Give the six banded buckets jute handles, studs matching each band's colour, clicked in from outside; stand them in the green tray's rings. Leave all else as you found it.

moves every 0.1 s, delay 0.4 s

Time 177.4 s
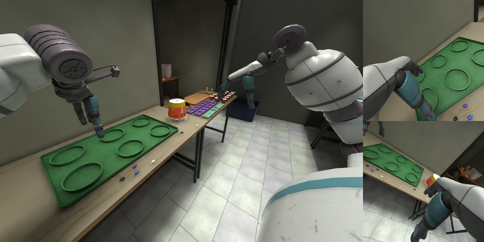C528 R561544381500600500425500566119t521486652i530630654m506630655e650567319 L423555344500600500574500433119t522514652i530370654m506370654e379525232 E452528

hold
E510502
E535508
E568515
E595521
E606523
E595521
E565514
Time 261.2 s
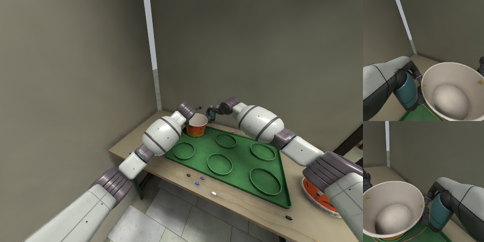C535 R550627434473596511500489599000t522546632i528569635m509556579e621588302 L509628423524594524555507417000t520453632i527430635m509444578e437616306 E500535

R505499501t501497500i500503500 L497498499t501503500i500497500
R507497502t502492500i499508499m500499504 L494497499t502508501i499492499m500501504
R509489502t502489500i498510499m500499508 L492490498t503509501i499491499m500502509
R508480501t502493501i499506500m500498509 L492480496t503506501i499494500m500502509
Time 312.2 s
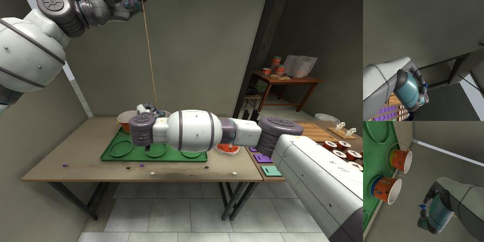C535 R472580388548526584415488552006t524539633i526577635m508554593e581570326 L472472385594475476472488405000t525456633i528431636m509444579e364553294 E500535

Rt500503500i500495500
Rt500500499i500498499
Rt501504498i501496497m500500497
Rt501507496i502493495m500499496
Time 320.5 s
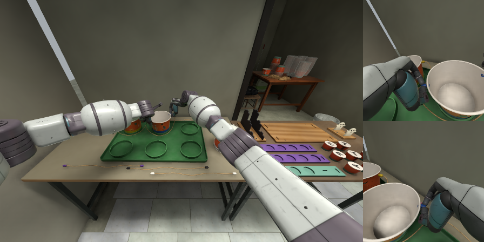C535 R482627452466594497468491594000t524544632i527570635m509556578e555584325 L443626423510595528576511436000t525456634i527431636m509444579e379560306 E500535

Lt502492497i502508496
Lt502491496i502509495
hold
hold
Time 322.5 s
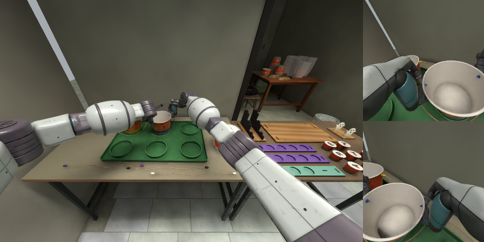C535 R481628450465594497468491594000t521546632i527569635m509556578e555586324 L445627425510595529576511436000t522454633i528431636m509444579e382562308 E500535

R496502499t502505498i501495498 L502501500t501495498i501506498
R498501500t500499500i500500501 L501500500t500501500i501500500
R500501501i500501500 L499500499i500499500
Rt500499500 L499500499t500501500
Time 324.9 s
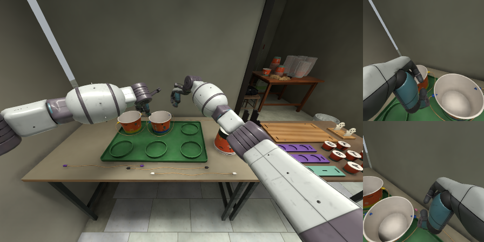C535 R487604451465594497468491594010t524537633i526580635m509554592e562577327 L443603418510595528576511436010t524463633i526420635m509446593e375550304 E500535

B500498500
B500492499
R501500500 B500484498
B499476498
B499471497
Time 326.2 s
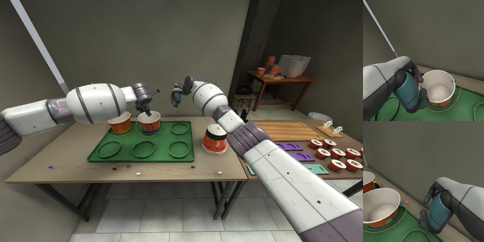C535 R487605450465594497468491594010t524537633i526580635m509554592e562577326 L443603418510595528576511436010t524463633i526420635m509446593e375550304 E500535

hold
hold
hold
hold
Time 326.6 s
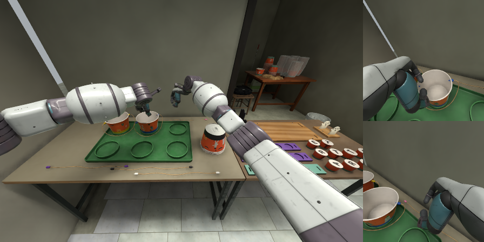C535 R487605450466594497468491594010t524537633i526580635m509554592e562577327 L444603418510595528576511436010t524463633i526420635m509446593e375550304 E500535

hold
hold
Rt500495505i499508504m500502505
Rt500474517i497532508m498514526
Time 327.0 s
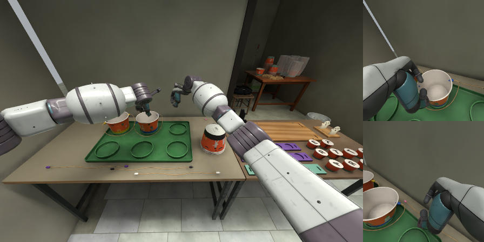C535 R487604450465594497468491594010t524537633i526580635m509554592e562577327 L444603418510595528576511436010t524463633i526420635m509446593e375550304 E500535

Rt499444514i500556505m497553547
Rt496432498i503562494m497583539
Rt495445483i507548487m499591513
Rt497469482i505527488
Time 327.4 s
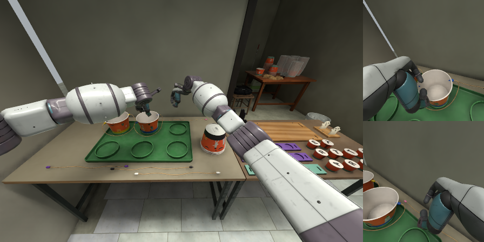C535 R487605450466594497468491594015t524534636i525584638m509555595e562577327 L444603418510595528576511436010t524463633i526420635m509446593e375550304 E500535

Rt500488488i503512494m501528491
Rt502496495m500509496
hold
Lt500503504i500497504m500500503
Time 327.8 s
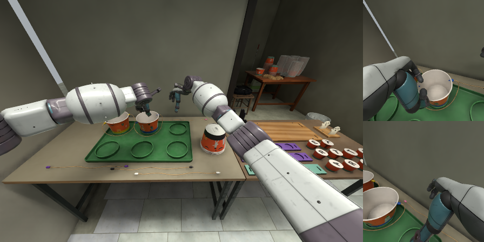C535 R487605450466594497468491594119t520463638i528652634m505643639e562577327 L444603418510595528576511436010t524463633i526420635m509446593e375550304 E500535

Lt500515515i499482516m499498521
Lt501531520i501463520m498475548
Lt499543515i504460514m500435556
Lt499535506i506473504m501434539
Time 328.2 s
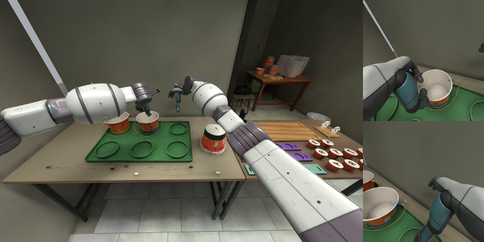C535 R487604450466594497468491594119t522456630i530660630m506660632e562577327 L444603418510595528576511436011t524464634i526420636m509446594e375550304 E500535

Lt497521499i507488499m502449515
Lt498508498i505494498m502476501
hold
Li501496499
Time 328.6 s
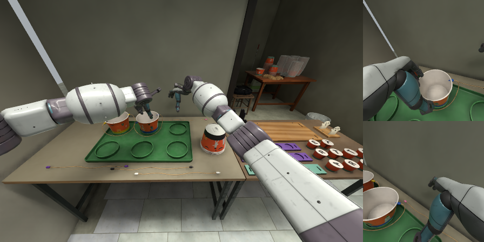C535 R487605450466594497468491594119t522456630i530660630m506660632e562577327 L444603418510595528576511436100t524506654i529377655m508394654e375550304 E500535

R501499500t500501501i500498502m500498502 L500499499t499497500i501498499m500500499
R504494497500496499500t500505504i500495505m500495505 L502493496500501496500t499494501i500502499m500505499
R509487492501491498500t500508508i500492508m500492508 L504484491499501491500t500491501i500506500m500508500
R520483483501484496500t500511509i500490509m500490509 L508473480499502483500t500490501i500508499m500510500
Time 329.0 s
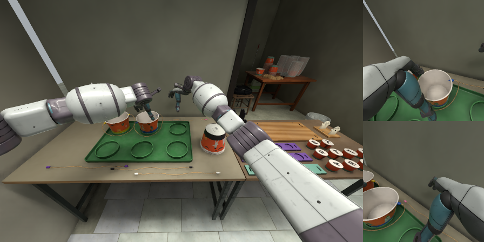C535 R487605450466594497468491594119t522456630i530660630m506660632e562577327 L444603418510595528576511436119t522513652i533375655m509370655e375550304 E500535

R532485473502478494500t500511508i500489509m500489509 L513465469498504476500t500489500i500509499m500511500e470497473
R543493464502473493500t500511508i500488509m500488509 L516463461498505471500t500489500i500510500m500511500e466498467
R549501459502471493500i500494504m500495504 L520463456498505469500t500489500i500510500m500511500e466501464
R552506457502471493500t500505504i500495504m500495504 L522466454498505468500t500489500i500511500m500511500e468505462
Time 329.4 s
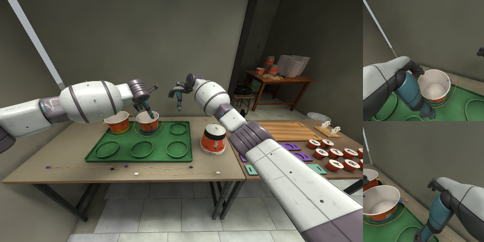C535 R491600447469595494456491589119t522463637i530652638m506653639e566576326 L446597414523593527575500434105t522504653i533381655m509378654e371550300 E500535

R553507457503471494500t500503501i500497502 L523466454498506468500t500489500i500511500m500511500e471506462
R553507456504470494500t500498500i500499501m500498501 L523466453498506468500t500489500i500511500m500511500e473507462
R553508455504470495500t500503500i500491503m500494501 L523468453497506468500t500490500i500511500m500511500e475508463
R552507455504471495500t500496497i500499500m500499500 L524468453498505468500t500491500i500511500m500512500e478508464
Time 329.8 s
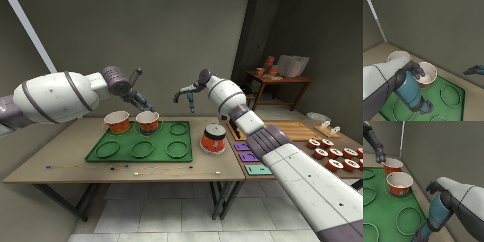C535 R511600430484598490424494565119t522474645i530642646m506643647e584580323 L456581396562575523564469430078t522491653i533393655m509391654e357550286 E500535

R552506456504472496500t500501500 L524469454498505469500t500491500i500505500m500510500e481507465
R550509458504475497500t500505502i500500501m500500501 L523479457499505473500t500498500i500505500m500505500
R546511462503480498500t500518506i500491503m500495501 L521491463499504479500t500498500m500503500
R534515472500488498500t499500500i500501500m500501500 L516505473499503486500i500501500
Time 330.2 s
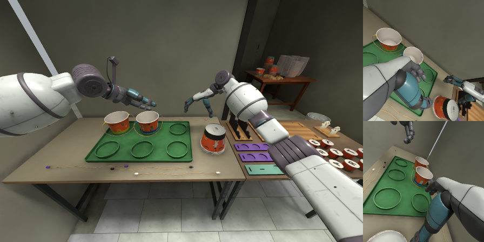C535 R534602412495600495404497527119t522476646i530636649m506638649e602585314 L467565376590541516539444427052t522479653i533407655m509405654e346553270 E500535

R521512484499495499500t500495498 L509511485t500490498i500505499m500506499
R509509492t500491497 L504510494t500498500i501500500m500501500
R503504498 L501505498t500495500i500503500m500502500
L500501500500500499500t500503501i500498501m500497501
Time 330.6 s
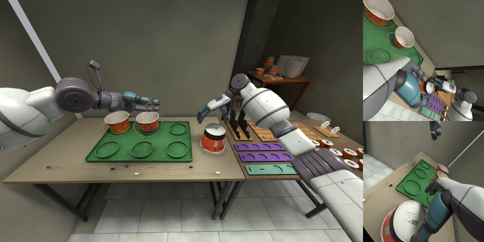C535 R553607397499600501400499498119t522485649i530633650m506636650e616590305 L476559361599512512517435426043t522475653i533412655m509411654e341557260 E500535

Li500499500
L500500500t500502500m500498500
hold
hold
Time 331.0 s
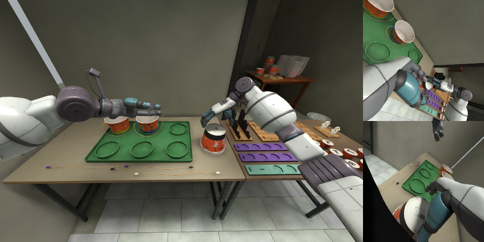C535 R556609394500600500400500497119t522476646i530639648m506640649e619591302 L477561359599510511515434426036t522470653i534414655m509414654e341558259 E500535

hold
L500501501
hold
R500501501
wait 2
R499503500t500503502i500497502m500496502
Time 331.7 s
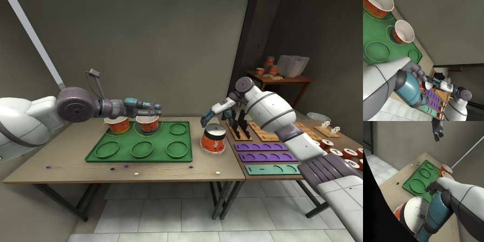C535 R556609395500600500400500497119t522476646i530639648m506640649e619591303 L477561359599510511515434426040t521472653i534412654m509412654e341558259 E500535

R499507500t500505503i500495503m500495503
R500514500i500495503m500495503
R500518501500499499500t500505503i500495503m500495503
R500518500i500495503m500495503 L500500500
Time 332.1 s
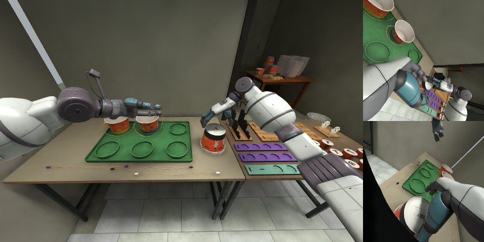C535 R556609395500600500400500497119t522476646i530639648m506640649e618591303 L477561359599510511515434426040t521472653i534412654m509412654e341558259 E500535

R499513500t500503502i500495503m500495502
R500507500t500504502i500494502m500495501
Rt500504502i500494502m500495501
R501501500t500506502i500501500m500495500
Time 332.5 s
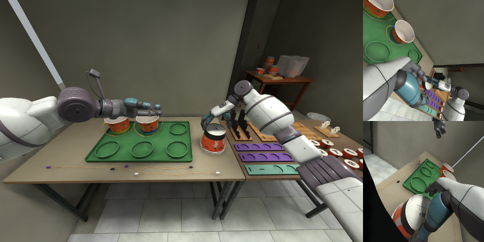C535 R555616395501600500400501496119t521482649i530634651m506634653e618594302 L477561359599510511515434426040t521472653i534412654m509412654e341558259 E500535

Rt500501500m500495500
Rt500501500i500502499m500495500
Rt500503501i500497501m500499500
Rt500508503i500495502m500499501
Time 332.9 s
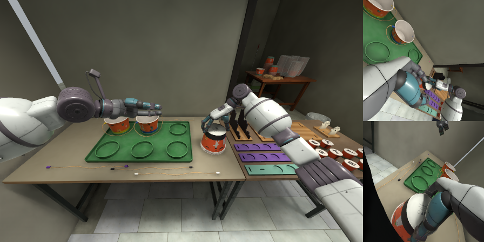C535 R555618395501600500400501496119t521484651i530627655m506628655e618594302 L477561359599510511515434426040t521472653i534412654m509412654e341558259 E500535

Rt500512503i500493502m500498500
Rt500511503m500497501
Rt500512503i500494501m500496500
R500501500
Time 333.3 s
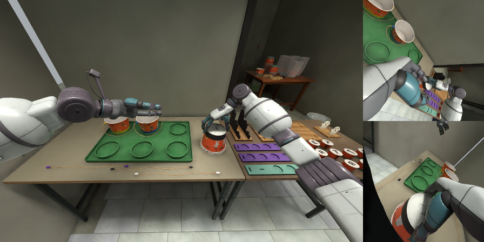C535 R555618395501600500400501496119t521485651i530628654m506626654e618594301 L477561359599510511515434426040t521472653i534412654m509412654e341558259 E500535

hold
hold
L500500500
R500500500
hold
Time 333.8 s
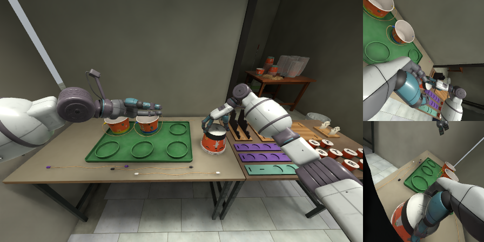C535 R555618395501600500400501496119t521484650i530625655m506624655e618594301 L477561359599510511515434426040t521472653i534412654m509412654e341558259 E500535

hold
hold
Ri499496501
R500501500t500505502i500499501m500499500
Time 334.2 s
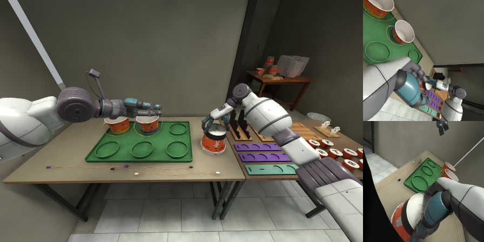C535 R555618395500600500400500496119t521485651i530625655m506624654e618594301 L477561359599510511515434426040t521472653i534412654m509412654e341558259 E500535

R500502500t500499500i500501500m500501500
R500502500
Rt500499499i500501499m500501500
Ri500501500m500501500
Rt500499498i500502499m500502500
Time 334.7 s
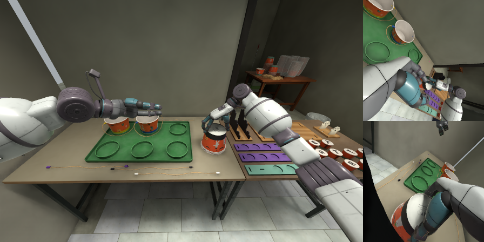C535 R555618395500600500400500496119t521485651i530626655m506625654e618594301 L477561359599510511515434426040t521472653i534412654m509412654e341558259 E500535

Rt500494497i500506498m500505500
Rt500495498i500506498m500508498
Rt500498499i500505498
Rt500501501
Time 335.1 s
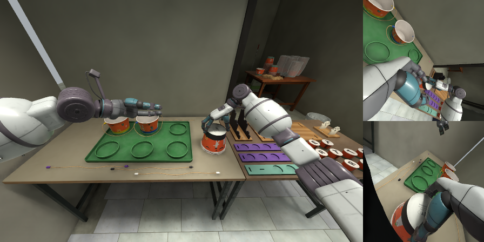C535 R555618395501600500400501496119t521484650i530627654m506626654e618594301 L477561359599510511515434426040t521472653i534412654m509412654e341558259 E500535

R500501500t500503501i500501499
R500503500
R500503500
hold
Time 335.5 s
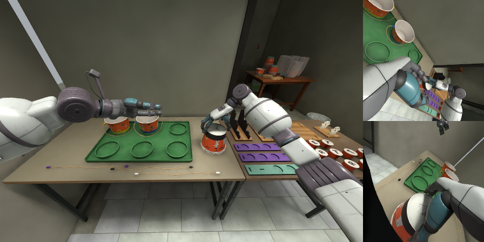C535 R555618395501600500400501496119t521480648i530633652m506634653e618594301 L477561359599510511515434426040t521472653i534412654m509412654e341558259 E500535

hold
R501501500t500501501i500497501m500498501
R501501501t500504502i500495502m500495502
Rm500495502
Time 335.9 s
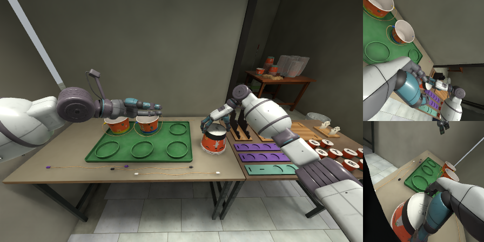C535 R555619395501600500400501496119t521482649i530634651m506634652e618595301 L477561359599510511515434426040t521472653i534412654m509412654e341558259 E500535

Rt500504502i500497502m500495501
Ri500498501m500496500
Rt500498499i500502499m500495500
R500501500m500499500
Rt501505502i500499501m500499501
